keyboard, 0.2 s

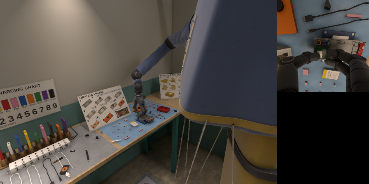R -20 632 1193, 0 100 0, 70 0 -72, 14, tips 0 -19 159, 15 17 160, -15 17 160. Base. Camera 676, -2 33 94, 100 5 0

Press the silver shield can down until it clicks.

> d3 f2 s3 x1
